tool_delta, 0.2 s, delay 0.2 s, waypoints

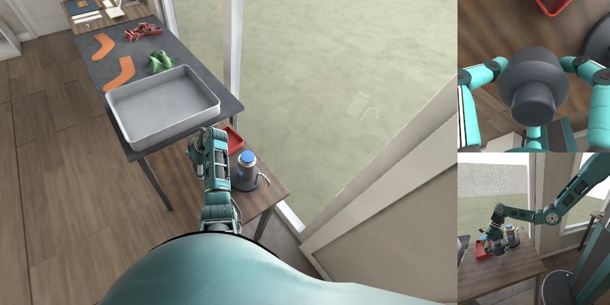R -104 765 465, -1 100 1, 85 1 -53, 74, tips 0 -46 152, 39 23 152, -39 22 152. Base. Head -14 55. Camera 875, 0 82 57, 100 0 0

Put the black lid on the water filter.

R543559425499500475486t500527492i464480485m535481486 B500500499
